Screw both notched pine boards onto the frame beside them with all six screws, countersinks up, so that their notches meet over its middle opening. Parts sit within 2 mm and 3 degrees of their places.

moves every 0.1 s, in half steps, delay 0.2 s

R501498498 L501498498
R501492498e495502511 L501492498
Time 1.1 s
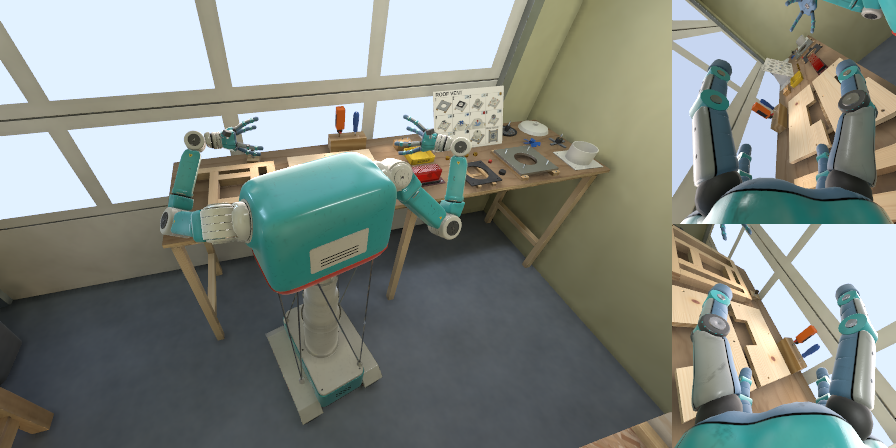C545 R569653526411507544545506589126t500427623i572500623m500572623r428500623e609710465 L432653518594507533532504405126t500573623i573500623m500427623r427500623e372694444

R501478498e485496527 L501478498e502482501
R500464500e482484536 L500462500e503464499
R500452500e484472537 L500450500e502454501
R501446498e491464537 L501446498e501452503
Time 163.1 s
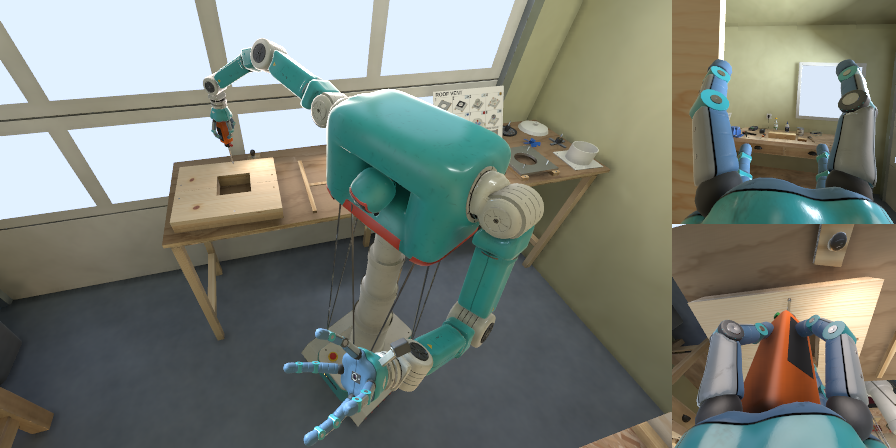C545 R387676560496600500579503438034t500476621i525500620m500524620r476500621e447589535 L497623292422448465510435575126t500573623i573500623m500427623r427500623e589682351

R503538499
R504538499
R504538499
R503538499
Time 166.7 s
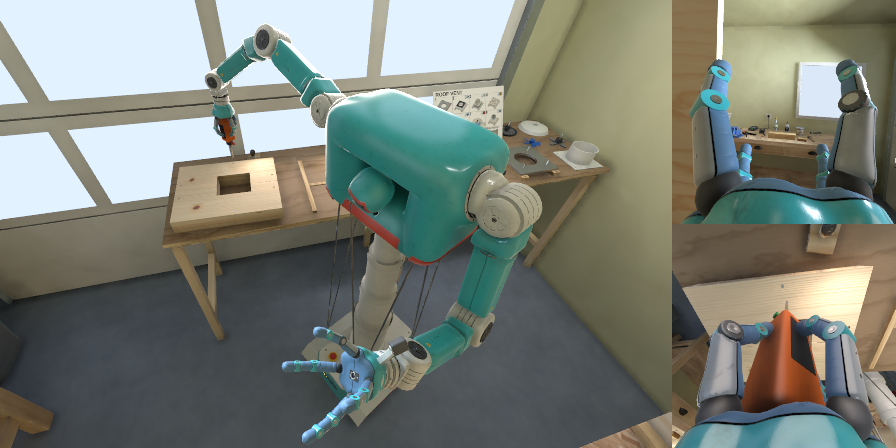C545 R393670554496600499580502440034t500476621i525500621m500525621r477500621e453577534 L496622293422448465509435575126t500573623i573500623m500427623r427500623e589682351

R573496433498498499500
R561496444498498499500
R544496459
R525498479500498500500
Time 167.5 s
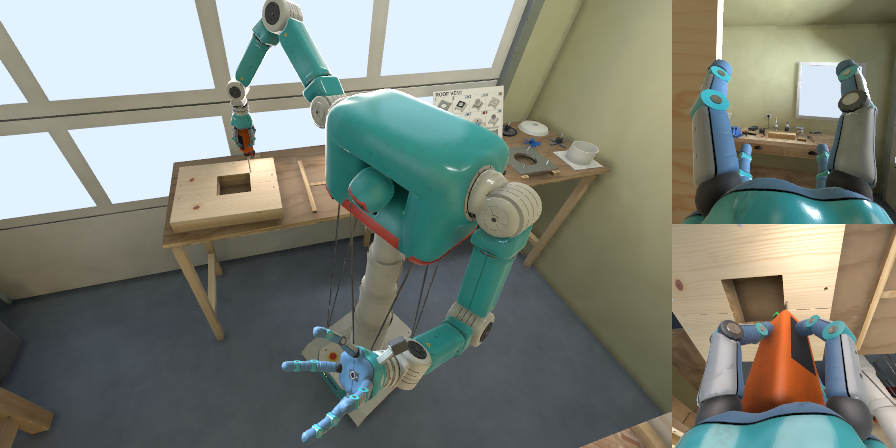C545 R415669534496600498582502442034t500476621i525500621m500525621r477500621e462559529 L496622293422448465509435575126t500573623i573500623m500427623r427500623e589682351

B498500495
B493500486
B488500474
R508494507t500530480i458500468r540500468 L506494506 B484500464
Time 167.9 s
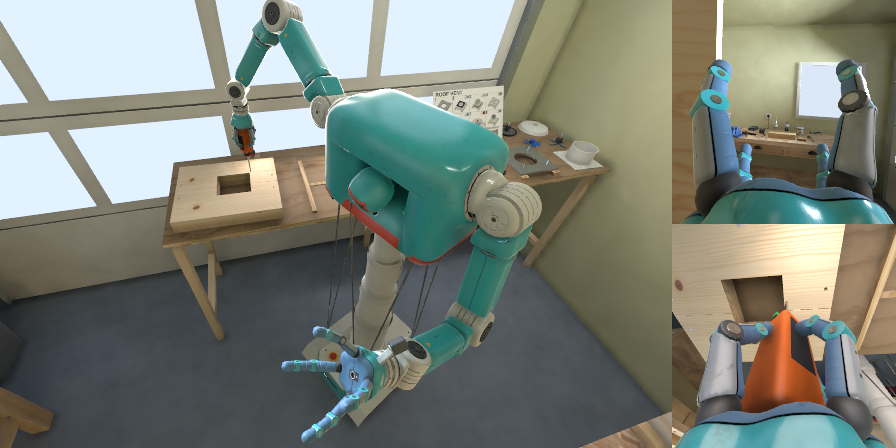C545 R415669535496600498581502442034t500476621i525500621m500525621r477500621e463559529 L496623293422448465510435575126t500573623i573500623m500427623r427500623e590682351

B480499454
R502496501 L499498502 B475498444
B472498432
R504496501 L502496501 B469498420
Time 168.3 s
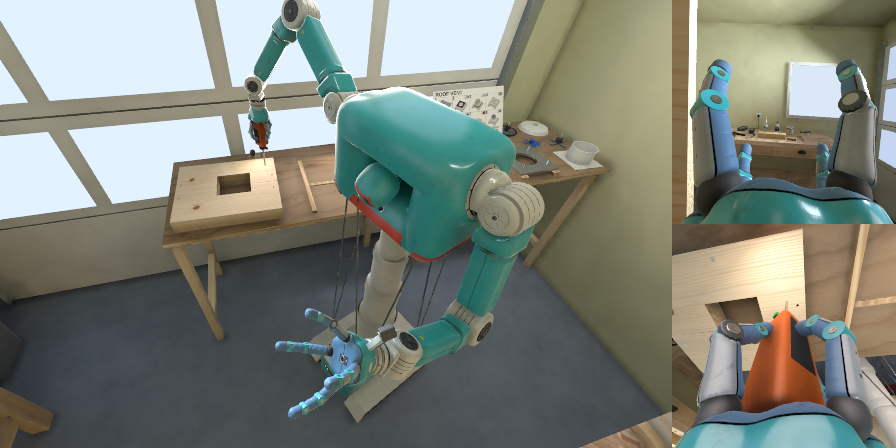C545 R431669550496600498576502435034t500476621i525500621m500525621r477500621e477559540 L491622302419448472516435574126t500573623i573500623m500427623r427500623e589682352

R505494504 L502496501 B466498410
B464497402
R502496501 B463498393
L500498500 B462497390
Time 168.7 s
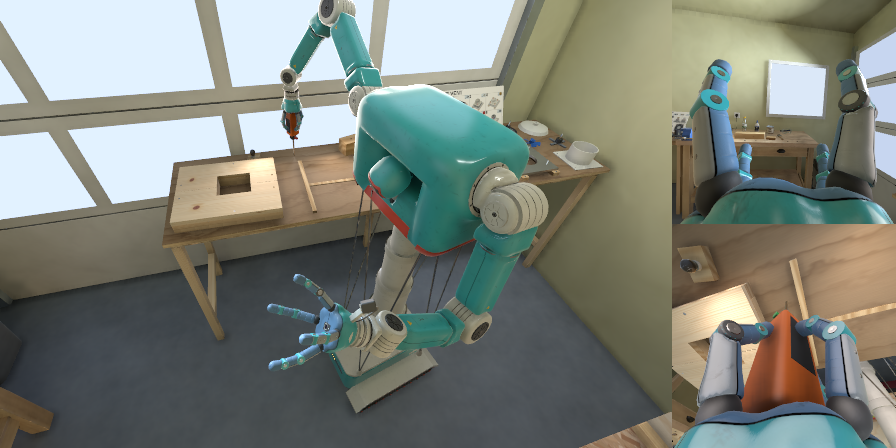C545 R463669573496600499565502424034t500476621i525500621m500525621r477500621e507559556 L483622319416448485527435571126t500573623i573500623m500427623r427500623e587682353

B462496389
B462496391
R500496500 B463495392
B466495397
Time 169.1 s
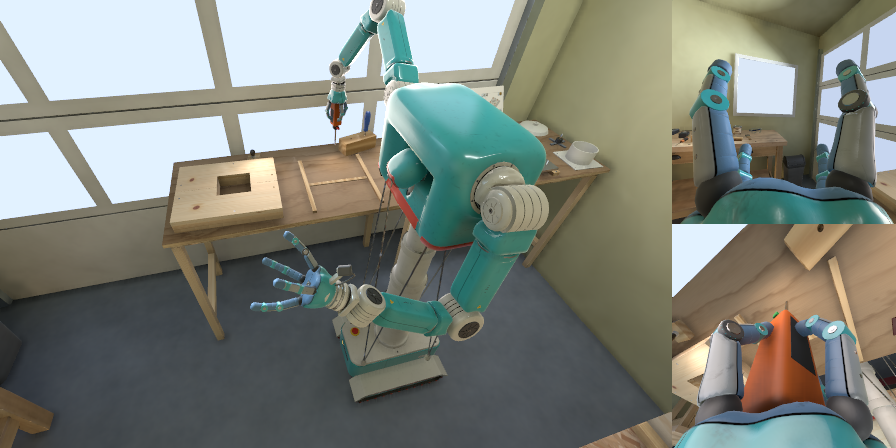C545 R511669598496600500547502412034t500476621i525500621m500525621r477500621e550559571 L473622346415448504543435563126t500573623i573500623m500427623r427500623e583682355

B469493403
B472494409
R496496499 B475494416
L503498497 B480493427
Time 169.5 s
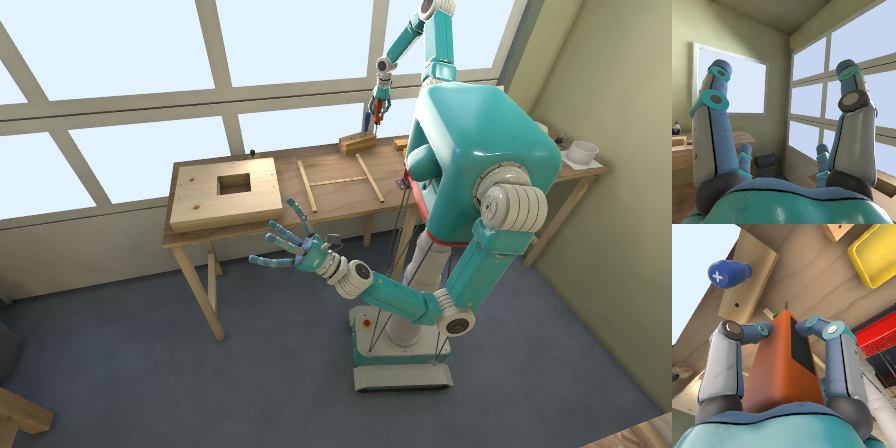C545 R560669610496600501527502404034t500476621i525500621m500525621r477500621e593559576 L470622372417448522555435553126t500573623i573500623m500427623r427500623e579682358

L499500496 B485492438
R496498501 L496500499 B490492451
R496498501 B496493467
L499498496
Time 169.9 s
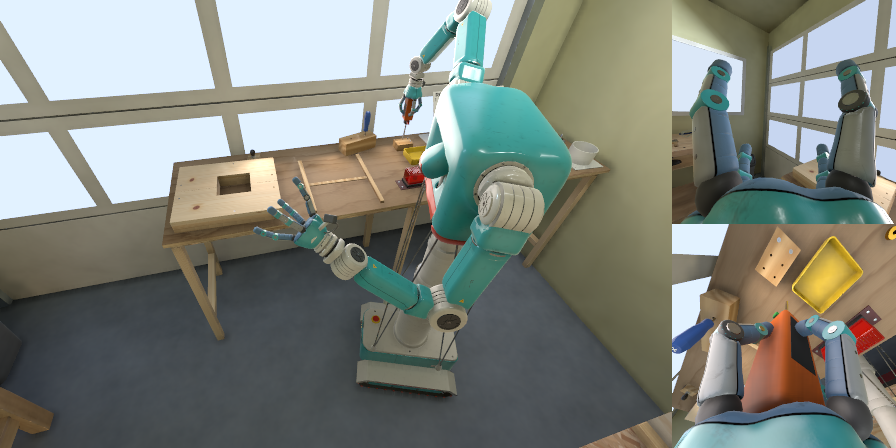C545 R594669613496600501512502401034t500476621i525500621m500525621r477500621e621559574 L470622391422448534562435544126t500573623i573500623m500427623r427500623e575682361

R494494498 L499500497
L499500497
R501496498 L503496497
hold
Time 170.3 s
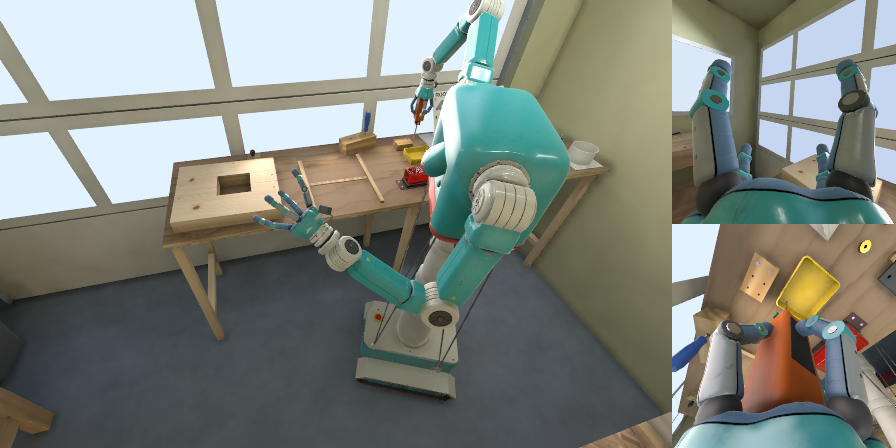C545 R604669613496600502507502400034t500476621i525500621m500525621r477500621e630559573 L468622398424448538564435540126t500573623i573500623m500427623r427500623e572682362

hold
hold
R498496520 B500500500
R499496544
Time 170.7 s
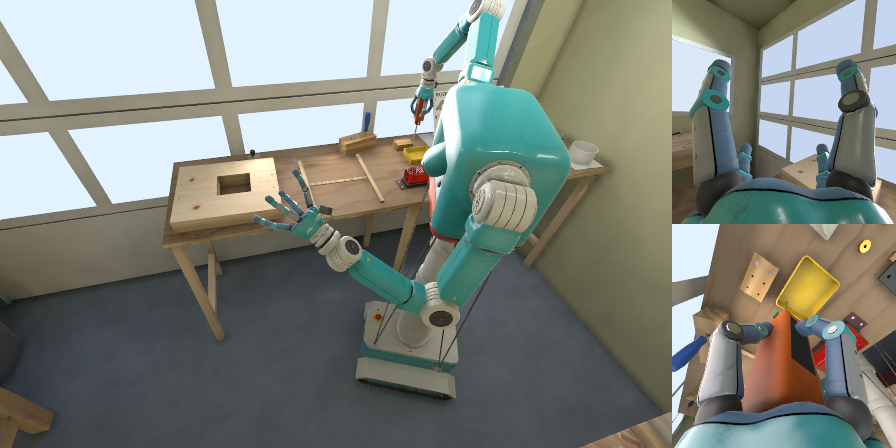C545 R604669613496600502507502400034t500476621i525500621m500525621r477500621e630559573 L468622398424448538564435540126t500573623i573500623m500427623r427500623e572682362

R501500563
R497508570t500530481i458500467m501458468r540500469
R494520555
R497528529
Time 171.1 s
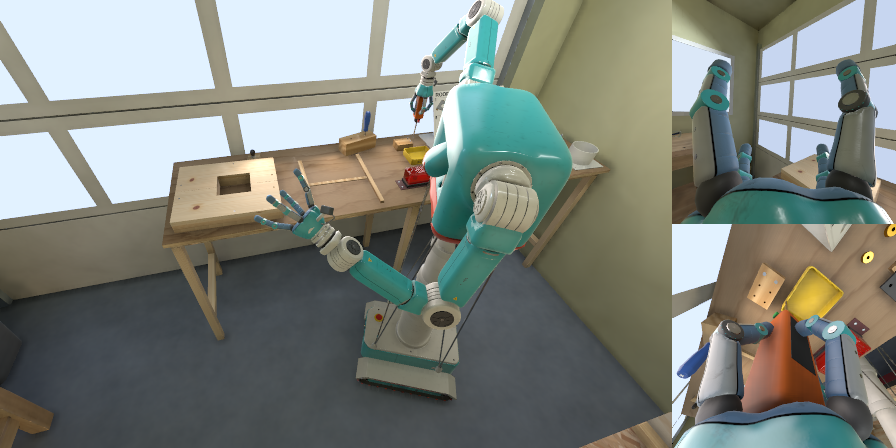C545 R605670621496600501507502400034t500476621i525500621m500525621r477500621e631564576 L469622398424448538565435540126t500573623i573500623m500427623r427500623e573682362

R503526509
R504520501
hold
R500500500
